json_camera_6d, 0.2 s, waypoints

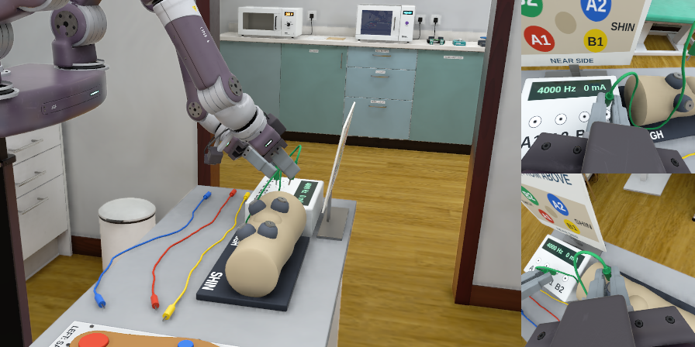R 56 -11 1156, 57 59 57, 41 40 -82, 11. L 26 -9 1336, 72 67 -17, -46 27 -84, 11. Base. Camera 1323, 2 -95 -31
{"right": {"position": [0.056, -0.011, 1.156], "rotation": [0.711, -0.703, 0.012, 0.408, 0.399, -0.822], "gripper": 0.011}, "left": {"position": [0.026, -0.009, 1.336], "rotation": [0.519, -0.689, -0.506, -0.460, 0.274, -0.845], "gripper": 0.011}, "base": [0.000, 0.000, 0.000]}

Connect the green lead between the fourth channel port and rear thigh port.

{"right": {"position": [0.056, -0.005, 1.158], "rotation": [0.711, -0.703, -0.020, 0.392, 0.420, -0.818], "gripper": 0.000}, "left": {"position": [0.025, -0.004, 1.338], "rotation": [0.506, -0.712, -0.487, -0.451, 0.263, -0.853], "gripper": 0.000}, "base": [0.000, 0.000, 0.000]}
